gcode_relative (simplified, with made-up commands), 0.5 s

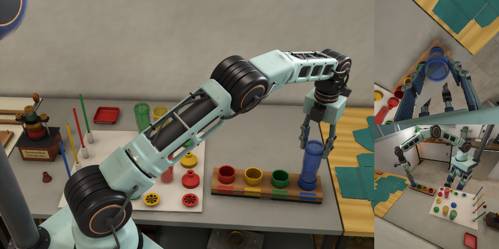R 675 -164 196, 0 0 -100, 1 -100 0, 57. Base. Camera -258 -501 1058, 57 52 -64, 65 -76 -3

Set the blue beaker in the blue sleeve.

G91 G1 X-0.2 Y-0.2 Z-49.3 A0.2 B0.0 C0.0 S50.4
